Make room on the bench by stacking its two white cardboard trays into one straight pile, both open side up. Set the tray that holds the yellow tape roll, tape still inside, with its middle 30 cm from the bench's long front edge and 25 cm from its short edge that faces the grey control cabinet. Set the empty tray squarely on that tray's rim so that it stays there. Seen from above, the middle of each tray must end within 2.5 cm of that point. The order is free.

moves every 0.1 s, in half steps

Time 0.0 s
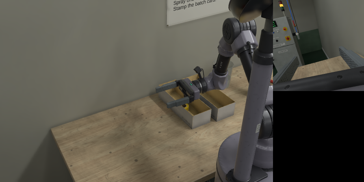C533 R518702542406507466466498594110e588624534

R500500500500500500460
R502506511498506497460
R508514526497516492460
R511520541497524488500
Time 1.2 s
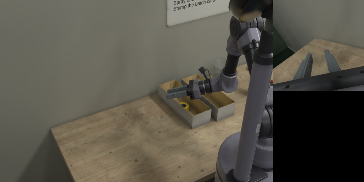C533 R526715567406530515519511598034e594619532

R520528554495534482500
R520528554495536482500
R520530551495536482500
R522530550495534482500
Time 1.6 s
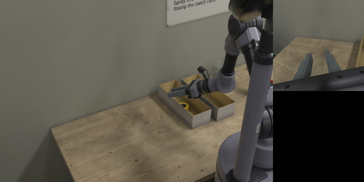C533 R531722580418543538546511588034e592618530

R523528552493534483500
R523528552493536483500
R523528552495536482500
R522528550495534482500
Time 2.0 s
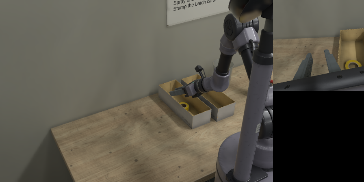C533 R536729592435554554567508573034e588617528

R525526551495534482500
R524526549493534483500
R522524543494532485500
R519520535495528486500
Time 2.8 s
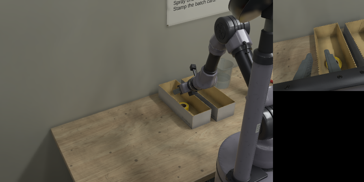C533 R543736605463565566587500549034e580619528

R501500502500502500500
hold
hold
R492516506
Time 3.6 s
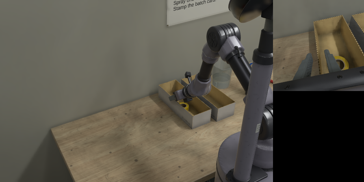C533 R538749609463565566587500549034e575631535

R491556511
R498536504
R500516500
R500502500
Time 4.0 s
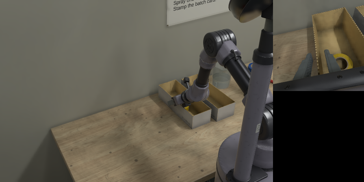C533 R536757610463565566587500549034e573638539

hold
R500500500500500500466
hold
hold
hold
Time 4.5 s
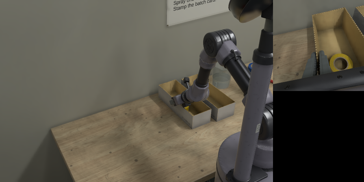C533 R536757610463565566587500549003e573638539

hold
R500484500
R499460498
R485444481500496500500
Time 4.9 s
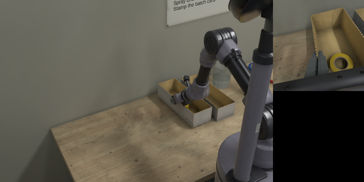C533 R536753610463565566587500549002e574635537

R465442456500490500500
R447454437500484500500
R438474424500480500500
R433492415500478500500
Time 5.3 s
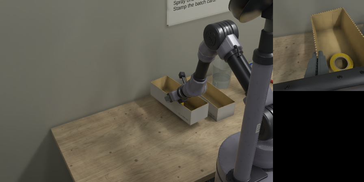C533 R528744600458565563583500556002e570625529

R430498415500478500500
R430500415500478500500
R431500414498478501500
R430500412498476501500
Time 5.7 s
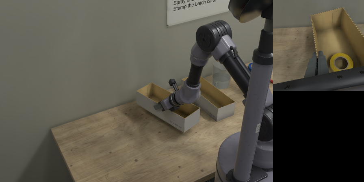C533 R511743579448565555572500569002e562623522

R430502412500474500500
R432502411500476500500
R430500412498476501500
R432500411498474501500
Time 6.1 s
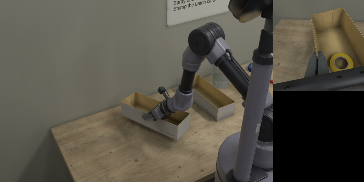C533 R496743560439565545559500581002e554622514

R432500411500474500500
R432500411500474500500
R432502411498474501500
R432502411498476501500
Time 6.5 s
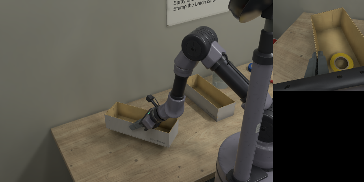C533 R482743541432565533543500590002e547622506

R433500412498476501500
R438504416500476500500
R445510423500478500500
R456516443498484501500
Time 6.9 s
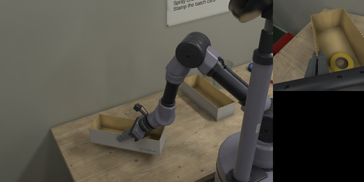C533 R468744524428565522528500596002e541624498

R471524461498490501500
R486520480
R494510492500498500500
R499502498
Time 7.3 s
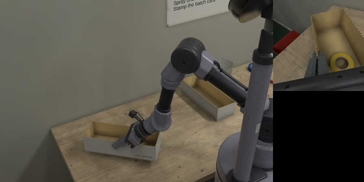C533 R464748519426565518524501597002e537628496

hold
hold
R500510500
R500526500
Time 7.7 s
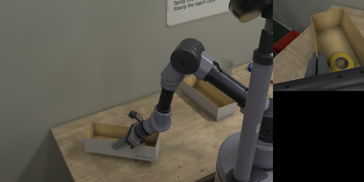C533 R464750519426565518524501597002e537629496

R500534500
R500532500
R503526501
R503518501
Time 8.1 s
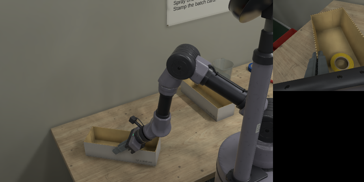C533 R464756519426565518524501597002e534634498

R500510500
R500504500
hold
hold
R500500500499500498532
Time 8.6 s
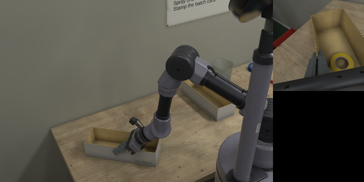C533 R464757519426565518524500597002e533636498

hold
hold
R500502500500500500500
hold
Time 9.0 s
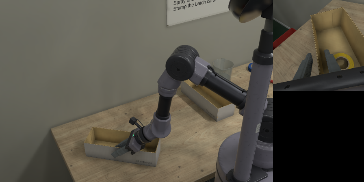C533 R464757519426565518524500597034e533636498

hold
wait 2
R506468498
R514436500
R531420510
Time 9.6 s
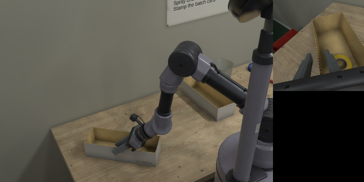C533 R466750519426565518524500597034e537629497

R545422527500502500500
R561442550500504500500
R572466567500508500500
R578484575500512500500
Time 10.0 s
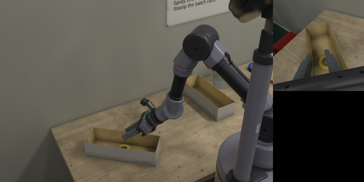C533 R476738526427565520526500597034e549617501

R578494580500514500500
R580498581500518500500
R580500581500522500500
R581502580502524499500
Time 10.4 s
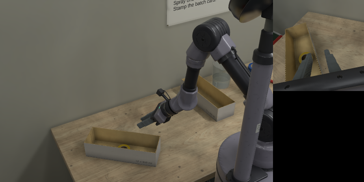C533 R496737545430565529539501592034e559616510

R582500582502526499500
R582500582502528499500
R582500585502528499500
R582500585502530499500
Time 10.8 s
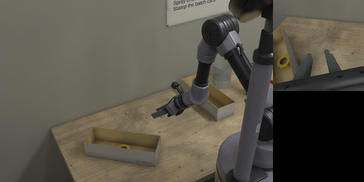C533 R511737560435565540553500585034e568615518

R583500583502532499500
R582500582502530499500
R582498582500530500500
R585500582499530498500
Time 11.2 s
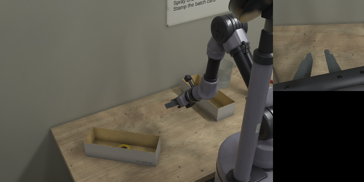C533 R529737578445565553570500572034e577616524

R585500582501528497500
R584500581502526499500
R584498581502524499500
R584498581502520499500
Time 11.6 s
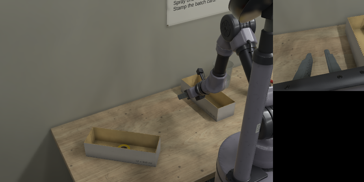C533 R550737597457565563583501556034e586618528

R582500577502518499500
R578500575502514499500
R572498570502510499500
R560498556
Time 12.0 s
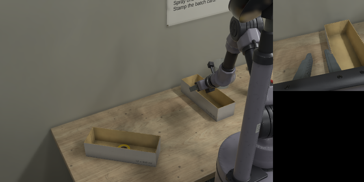C533 R566737613463565567588500548034e595621533

R544498540500504500500
R523498523
hold
hold
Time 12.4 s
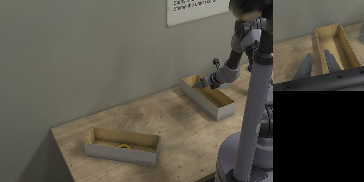C533 R572737619464565567589500546034e599622535

hold
hold
R496528508
R493556514
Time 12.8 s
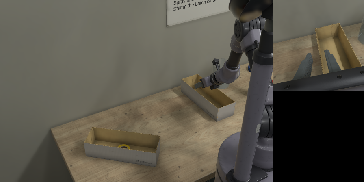C533 R572739619465565567589500546034e599624536

R492570520
R492572517
R493562512
R496546508
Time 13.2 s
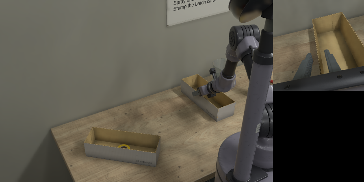C533 R570754623464565567589500546034e597637544

R498524504
R501508502
hold
R500500500
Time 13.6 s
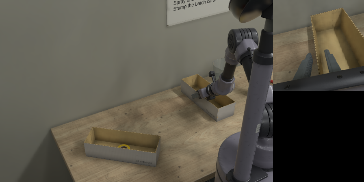C533 R570757624465565568589500546034e597640545

R500500500500500500466
hold
hold
hold
hold
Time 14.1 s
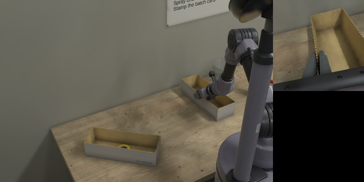C533 R570757624465565568589500546009e597640545

hold
R500496500
R497474499
R495450496500498500500
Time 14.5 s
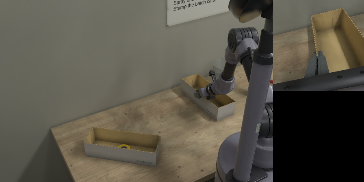C533 R570754624465565568589500546002e597638544

R482430481500496500500
R466422465500494500500
R446432450500490500500
R433450437500486500500
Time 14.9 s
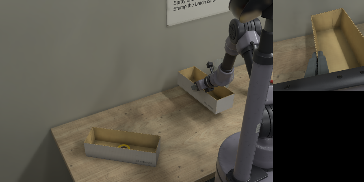C533 R565740618463564567587500549002e594624536

R426468430500484500500
R422476425498482501500
R421480423498482501500
R421482423498482501500
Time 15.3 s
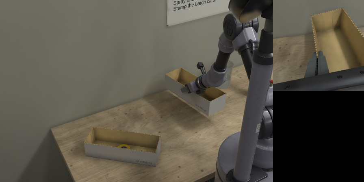C533 R547733601455565562581500559002e586616527

R421480423498480501500
R421480423500480500500
R421480423500480500500
R420480421498478501500
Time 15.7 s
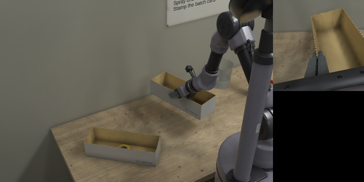C533 R532729587448565556573499568002e579611519

R422480420498478501500
R422482420498480501500
R422484420498480501500
R420484421498478501500
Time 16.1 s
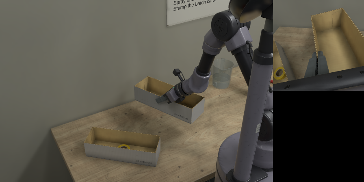C533 R513724568440565547561500579002e573607509

R422488420500478500500
R422492420501478502500
R420494419499478503500
R420496419498478501500
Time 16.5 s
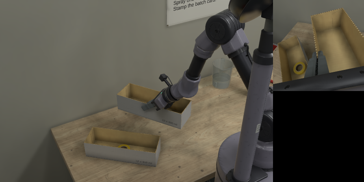C533 R496722551434565537549500587002e566606502

R422498420498478501500
R422498420498478501500
R422500420498480501500
R423502419500480500500
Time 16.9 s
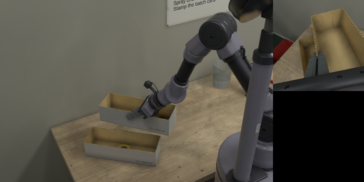C533 R479722534429565527535500594002e559607495

R429506425500482500500
R439512435498484501500
R457520454498488501500
R474524472499492503500
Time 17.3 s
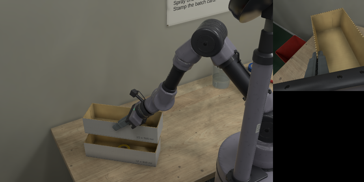C533 R467724521427565519526500597002e552610491

R488518486
hold
R500500500
hold
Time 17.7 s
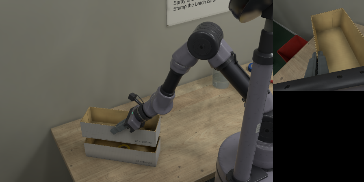C533 R464726519425564517523501597002e550612491

R500504500
R500518500502500499500
R500532500
R498534501500502500500
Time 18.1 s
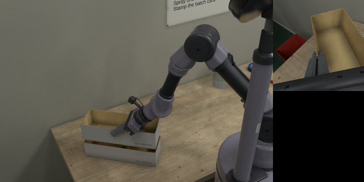C533 R464731519426565518523500597002e547615492

R500530500
R502522499
R502516499
hold
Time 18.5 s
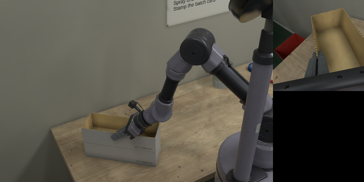C533 R464735519426565518524500597002e544618493

hold
hold
R500502500499500498538
hold
hold
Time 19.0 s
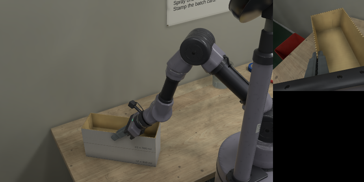C533 R464735519426565518524500597002e544618493

hold
hold
hold
R503494501
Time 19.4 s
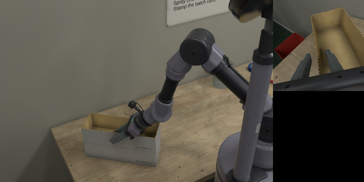C533 R464736519426565518524500597040e544618493

R509476499
R519456496
R533438492
R541430489500498500500
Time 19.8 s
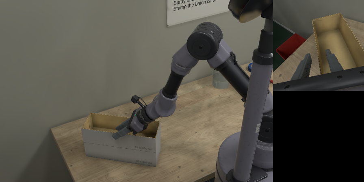C533 R469727518426565518524500597040e551611491

R545426488500496500500
R550428488500494500500
R547436487500492500500
R543444488500494500500
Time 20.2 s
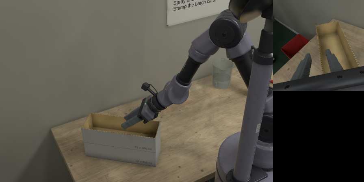C533 R479711515425564516520500598040e567599485

R535456491500496500500
R524466493
R512482497
hold
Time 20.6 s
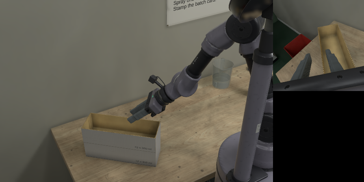C533 R485704514425564515519500598040e576595482

hold
hold
R502500499
hold
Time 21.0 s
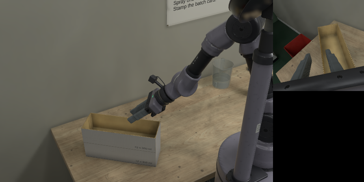C533 R485704513425564514519500598040e576595482

hold
hold
hold
hold
